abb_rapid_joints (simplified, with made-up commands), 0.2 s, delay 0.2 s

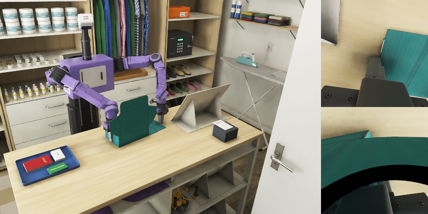R joints 114 16 43 85 -40 -65 66, 543 -107 26, 0 0 -100, 1 -100 0, 13. L joints 110 46 47 92 -55 -74 58, 536 286 12, 0 0 -100, 2 -100 0, 0. Torso joints 743. Base. Camera 1767 -796 923, -68 59 -44, 64 76 4
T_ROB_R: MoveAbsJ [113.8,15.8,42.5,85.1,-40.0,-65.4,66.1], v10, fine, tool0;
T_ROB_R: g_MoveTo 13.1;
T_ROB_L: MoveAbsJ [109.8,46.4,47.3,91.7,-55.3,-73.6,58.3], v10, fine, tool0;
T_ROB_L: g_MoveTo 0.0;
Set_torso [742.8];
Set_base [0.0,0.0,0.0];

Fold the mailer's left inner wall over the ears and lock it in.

T_ROB_R: MoveAbsJ [113.3,15.7,42.4,84.8,-40.3,-64.9,65.9], v10, fine, tool0;
T_ROB_R: g_MoveTo 3.7;
T_ROB_L: MoveAbsJ [109.3,48.5,48.8,91.4,-52.9,-72.4,54.7], v50, fine, tool0;
